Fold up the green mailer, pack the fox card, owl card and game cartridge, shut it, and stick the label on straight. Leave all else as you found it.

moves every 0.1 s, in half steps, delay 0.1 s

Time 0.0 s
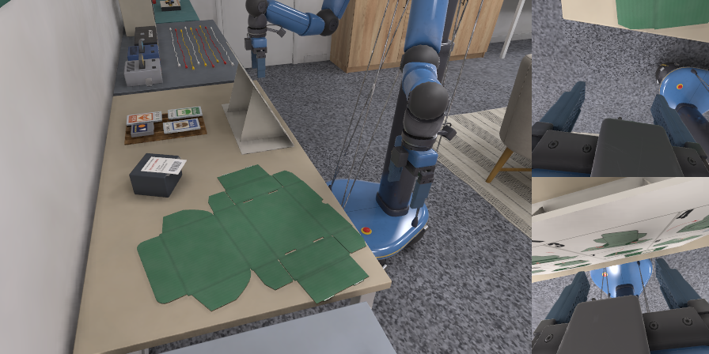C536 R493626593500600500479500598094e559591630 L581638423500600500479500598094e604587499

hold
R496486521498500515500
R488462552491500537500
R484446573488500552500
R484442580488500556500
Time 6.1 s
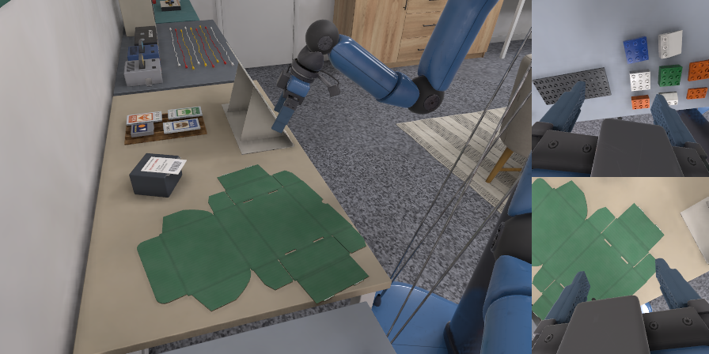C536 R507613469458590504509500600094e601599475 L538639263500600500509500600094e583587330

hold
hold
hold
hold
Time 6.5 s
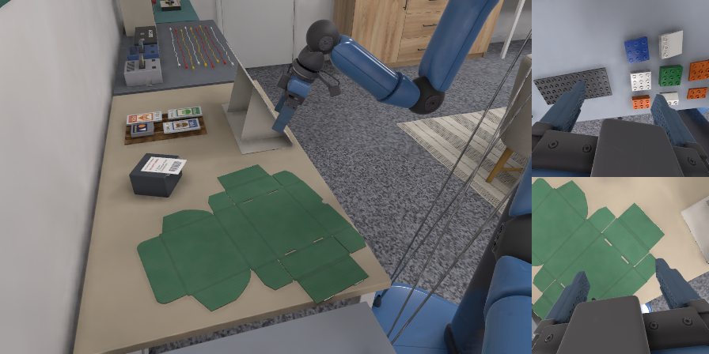C536 R507613469457590504509500600094e601599474 L538638263500600500509500600094e583587329

hold
hold
R500504500 L500506500
R502518501e500518500 L500516500e500518500
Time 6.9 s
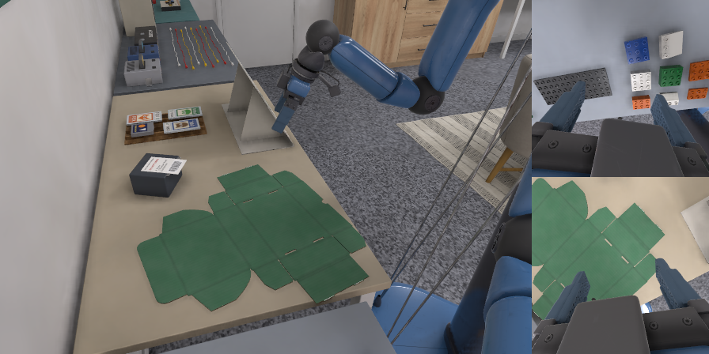C536 R507613469457590504509500600094e601599474 L538639263500600500509500600094e583587329

R502530501e500532500 L502528501e500532500
R500528500e497534501 L502528501e500534500
R498516499e497520501 L500518500e500520500
hold
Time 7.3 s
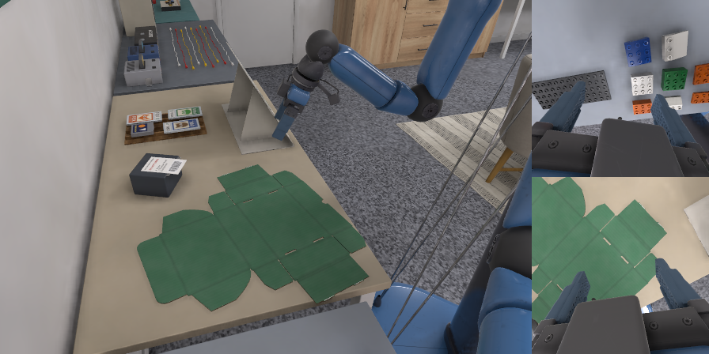C536 R507619469458590504509500600094e601605474 L538644263500600500509500600094e583593329

hold
R502500501 L500498500
hold
hold
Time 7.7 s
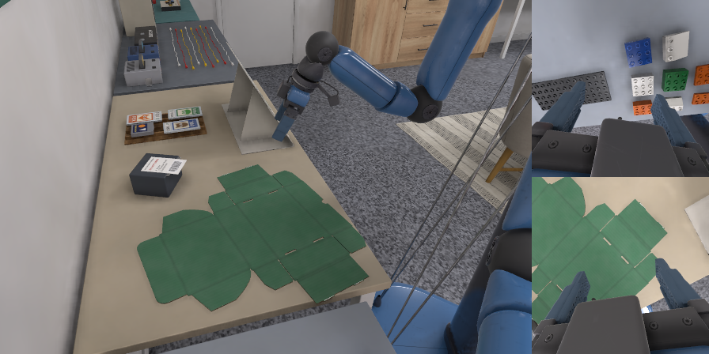C536 R507619469457590504509500600094e601606474 L538645263500600500509500600094e583593329

R467528507500492504460 L465500532500498504460
R434558515499486509460 L430500565501496510460
R423568520499484509460 L427502584500496512460
R423568520499482509500 L440504594500496512500
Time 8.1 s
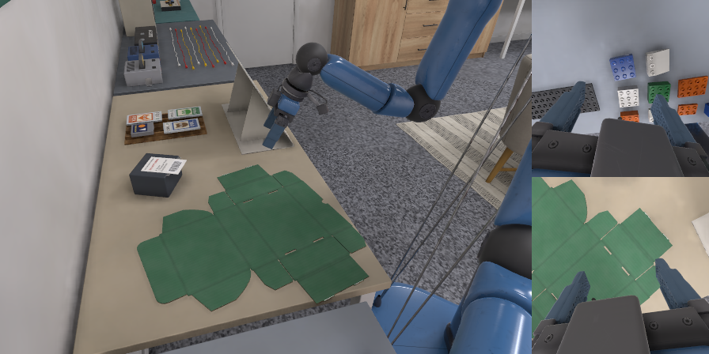C536 R498627471454589501502500600094e600605475 L529645272495600500507500600094e582595333

R424568518500482512500 L460506603501496513460
R427566518500484512460 L480506606501496513460
R428564516498484511460 L488508608501496513460
R427564518498482511460 L489508610501496513460
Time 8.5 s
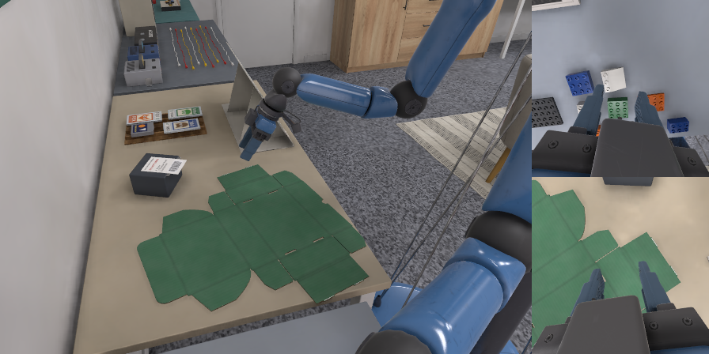C536 R481642475448585494489501599043e592603477 L521646295486599499504501600038e586601346

R424568518500482512464 L487508610501498513469
R428564516500484512500 L487510610501498513500
R457538511 L487510610500496512500
L487508610501496510500
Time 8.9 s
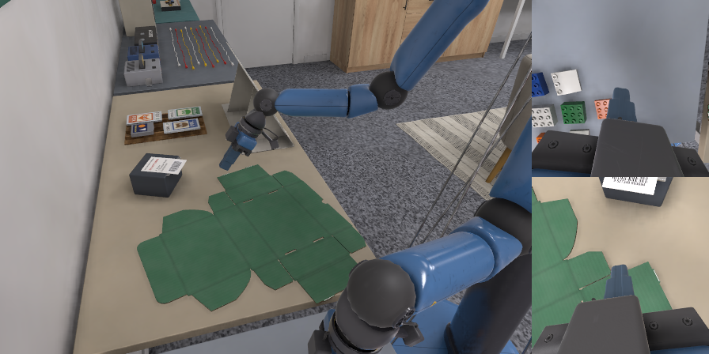C536 R466657478444581487477500597000e580598480 L518648320477597499501501600000e597606360

L488506608502496511500
L490508608501496513500
R500498500 L489508610501496513500
L489510610501496513500
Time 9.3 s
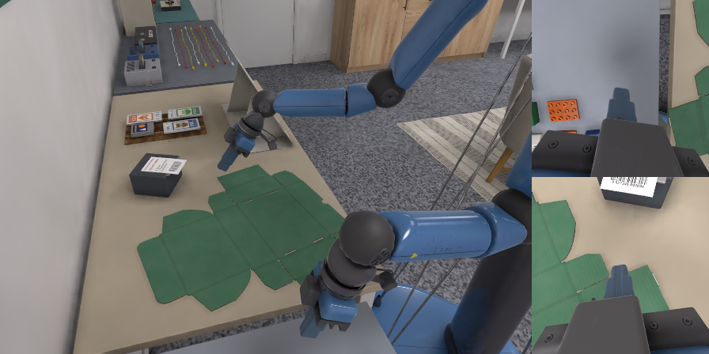C536 R466657478443581487477500597000e578597480 L516650344469595498498501600000e608608368

L498518608501498513500
L511524605501498513500
L524528603501496513500
L531528593501496513500
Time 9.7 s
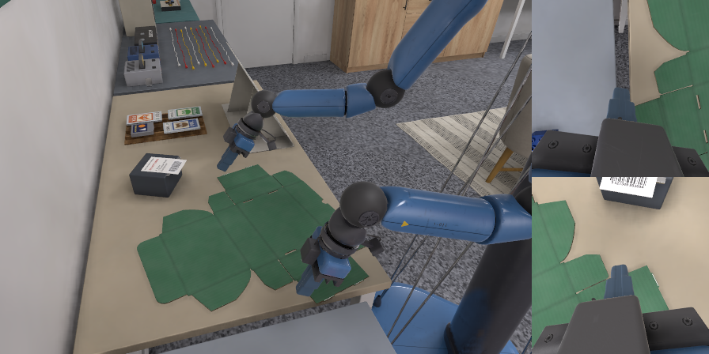C536 R466657479443581487477500597000e578597480 L517654368460592497495501600000e618607369

L521518556
L507508519
hold
R498502499500498500500
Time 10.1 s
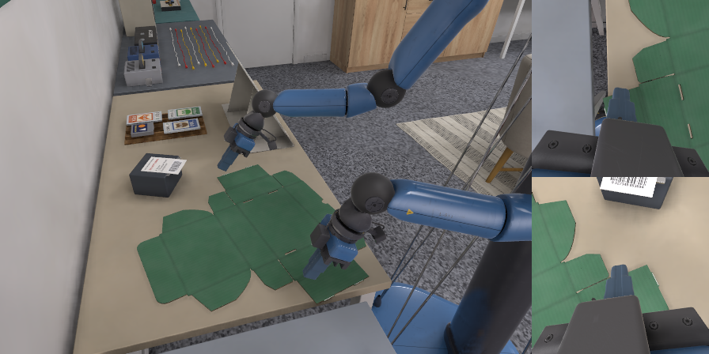C536 R466657478443581487477500597000e578597480 L520657378456590497494500600000e625606367

R500500500
hold
R498504499 L498504499
R482530495 L483528496
